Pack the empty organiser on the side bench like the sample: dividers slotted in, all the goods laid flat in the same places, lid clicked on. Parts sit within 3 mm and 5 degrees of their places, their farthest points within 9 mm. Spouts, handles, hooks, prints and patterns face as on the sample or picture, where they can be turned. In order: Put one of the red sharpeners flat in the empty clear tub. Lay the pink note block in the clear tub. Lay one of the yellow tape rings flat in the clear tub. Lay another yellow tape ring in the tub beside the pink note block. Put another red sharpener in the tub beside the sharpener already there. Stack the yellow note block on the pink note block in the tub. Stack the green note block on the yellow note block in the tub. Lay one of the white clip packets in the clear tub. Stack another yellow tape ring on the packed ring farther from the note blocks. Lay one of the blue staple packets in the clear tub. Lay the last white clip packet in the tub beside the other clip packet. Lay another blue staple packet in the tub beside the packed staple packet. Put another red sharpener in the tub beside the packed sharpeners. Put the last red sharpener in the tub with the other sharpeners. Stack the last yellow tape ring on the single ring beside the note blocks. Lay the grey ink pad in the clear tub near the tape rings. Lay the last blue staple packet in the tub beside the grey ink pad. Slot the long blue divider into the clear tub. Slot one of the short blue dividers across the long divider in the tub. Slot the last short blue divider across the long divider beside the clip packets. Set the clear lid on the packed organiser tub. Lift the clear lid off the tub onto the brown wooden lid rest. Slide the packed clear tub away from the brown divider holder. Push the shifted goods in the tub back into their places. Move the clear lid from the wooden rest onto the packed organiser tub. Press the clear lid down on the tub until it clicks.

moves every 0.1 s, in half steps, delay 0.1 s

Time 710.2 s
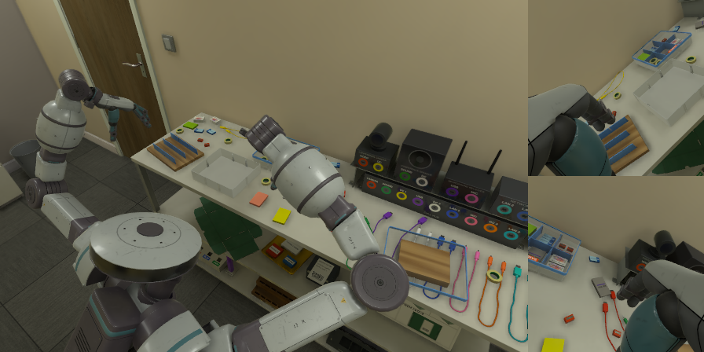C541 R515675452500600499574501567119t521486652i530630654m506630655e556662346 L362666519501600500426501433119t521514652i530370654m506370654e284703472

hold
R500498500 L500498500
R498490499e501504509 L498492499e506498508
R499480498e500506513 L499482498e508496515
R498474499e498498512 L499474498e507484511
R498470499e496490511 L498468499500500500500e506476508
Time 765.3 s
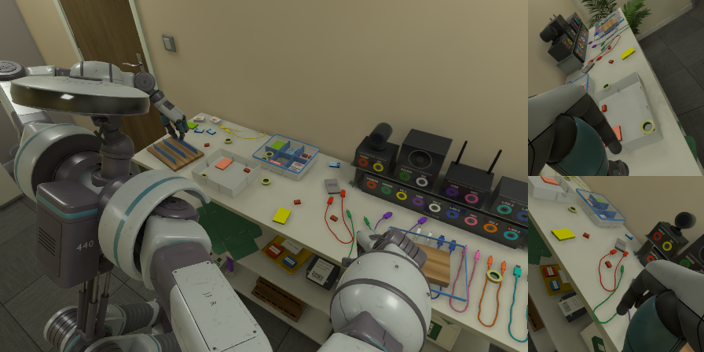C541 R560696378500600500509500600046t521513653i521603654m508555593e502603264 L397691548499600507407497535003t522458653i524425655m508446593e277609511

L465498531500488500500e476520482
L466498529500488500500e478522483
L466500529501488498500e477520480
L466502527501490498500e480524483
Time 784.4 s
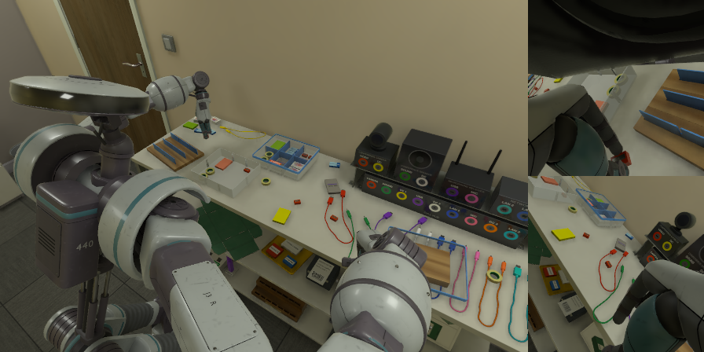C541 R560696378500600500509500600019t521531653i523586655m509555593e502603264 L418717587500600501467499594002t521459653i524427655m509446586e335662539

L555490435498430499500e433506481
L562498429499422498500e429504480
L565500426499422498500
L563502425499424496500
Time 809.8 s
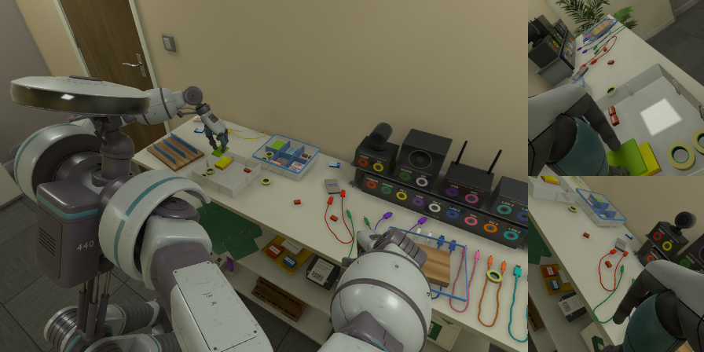C541 R560697378500600500509500600019t521531653i523586655m509555593e502603264 L440714550501600501415500553013t522465653i523420655m509444579e314667532

hold
hold
hold
L502516499
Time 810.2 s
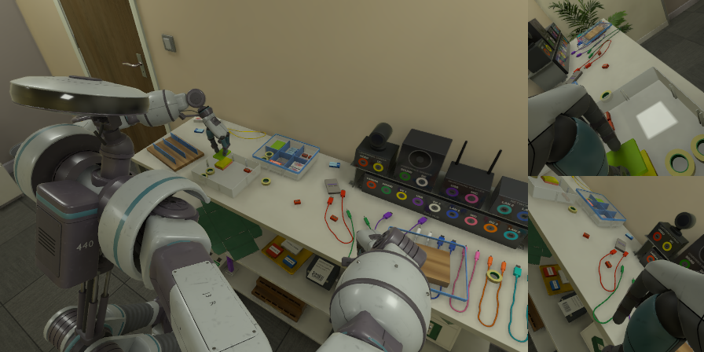C541 R560696378500600500509500600019t521531653i523586655m509555593e502603264 L441715547500600500416500555013t522465653i523420655m509444579e316669532

L502532499
L500540500500502500500
L499536502
L500528500
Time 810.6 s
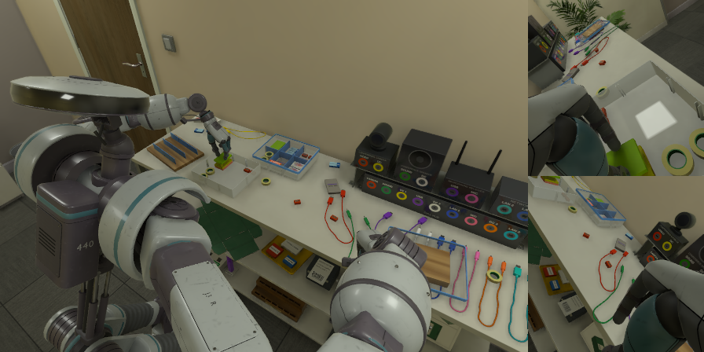C541 R560696378500600500509500600019t521531653i523586655m509555593e502603264 L442721547500600500417500556013t522465653i523420655m509444579e316671531

L500516500
hold
hold
hold
L498500499
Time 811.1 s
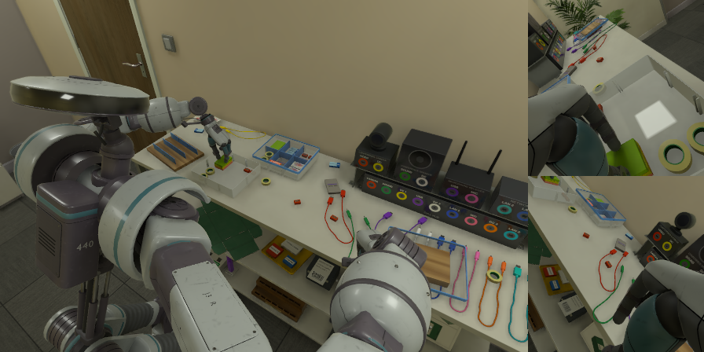C541 R560696378500600500509500600019t521531653i523586655m509555593e502603264 L442725547500600500417500556013t522465653i523420655m509444579e317673531

hold
Lt501493498i501506498m500501503
Lt500499499i500500499m500502509
Lt500503500i499495500m500501509
Lt500504500i499495500
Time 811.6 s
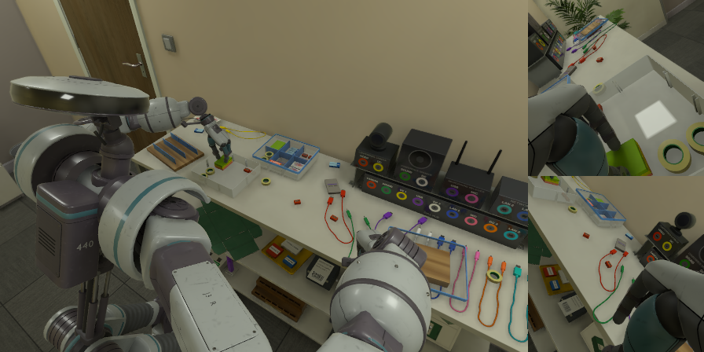C541 R560696378500600500509500600019t521531653i523586655m509555593e502603264 L441725547500600500417500556013t522466653i523419654m509446585e316673531

hold
Lm499500503
hold
Lm500500503
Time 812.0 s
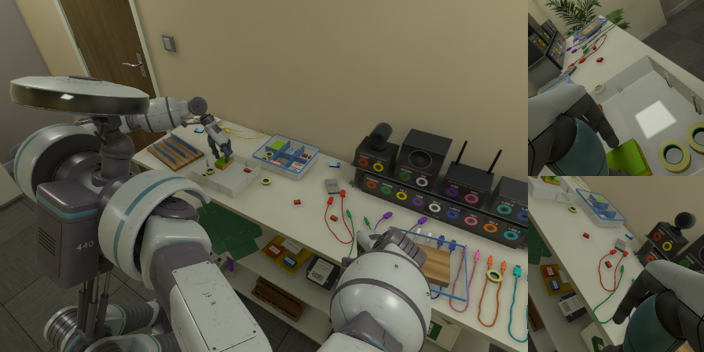C541 R560696378500600500509500600019t521531653i523586655m509555593e502603264 L441725547500600500417500556019t521469653i523414655m509445590e316673531

Lm500500502
Lm500500502
L502500499502500501500t500503500i500498500
L506500500506500508500t500504500i500497500
L511500499512500516500
L517502499519500527500e550480522
